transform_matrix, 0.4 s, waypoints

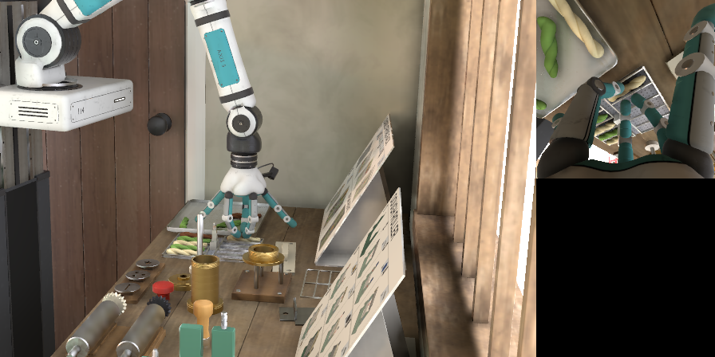R 511 57 851, 0 0 -100, 18 -98 0, 18, tips 0 -17 146, 110 -36 132, 10 14 146, -10 14 146, -109 -35 133. Base. Camera 1112 -1691 1423, -29 93 -24, 95 30 2
matrix: 0.983 0.182 0.003 0.511 0.182 -0.983 -0.002 0.057 0.002 0.003 -1.000 0.851; gripper: 0.018; thumb: 0.000 -0.017 0.146; index: 0.110 -0.036 0.132; middle: 0.010 0.014 0.146; ring: -0.010 0.014 0.146; little: -0.109 -0.035 0.133
base: 0.000 0.000 0.000

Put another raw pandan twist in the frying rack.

matrix: 0.983 0.182 0.003 0.511 0.182 -0.983 -0.002 0.059 0.002 0.003 -1.000 0.858; gripper: 0.019; index: 0.113 -0.037 0.128; middle: 0.010 0.013 0.146; little: -0.112 -0.036 0.130
